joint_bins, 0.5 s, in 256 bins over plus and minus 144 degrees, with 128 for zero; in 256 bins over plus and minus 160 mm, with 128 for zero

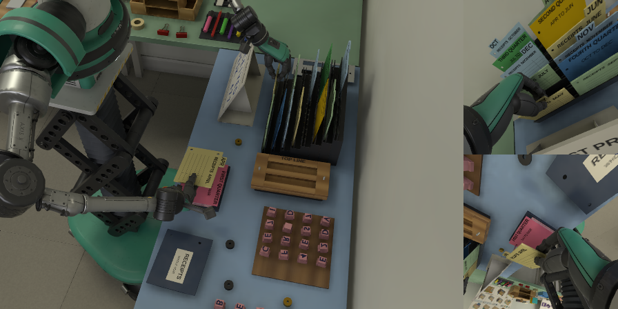R joints 55 74 -91 105 -59 45 -85, 341 -179 99, -1 98 -19, -9 -19 -98, 0, tips 15 38 124, 24 51 126, 7 54 125, -10 43 56, -22 42 51. L joints 65 68 -91 112 30 -50 71, 483 266 116, 4 0 -100, -100 -5 -4, 0, tips 15 -40 125, 24 -54 125, 7 -54 126, -10 -43 56, -22 -42 51. Torso joints 348. Base. Camera 630 -882 1184, -15 59 -79, 97 25 0

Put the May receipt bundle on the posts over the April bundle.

127 126 128 126 128 127 126 0 128 128 128 128 128 128 128 128 128 128 128 128 128 128 128 128 128 128 128 128 128 128 0 128 128 128 128 128 128 128 128 128 128 128 128 128 128 128 128 128 128 128
